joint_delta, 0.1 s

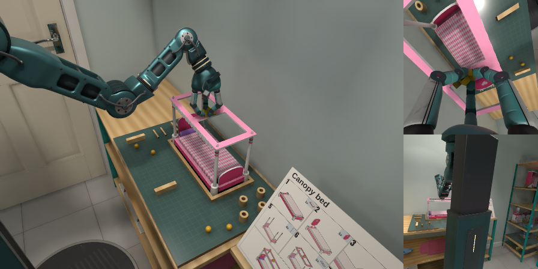R joints 10 41 85 -37 -102 -131, 578 -157 258, 2 -1 -100, -25 97 -2, 12, tips 0 -14 152, 11 6 151, -14 8 152. Torso joints 690. Base. Camera -4 -702 790, 56 54 -62, 70 -71 2

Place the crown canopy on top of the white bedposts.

R500498498500503503488t500506497i496497498m507493496 B500500500
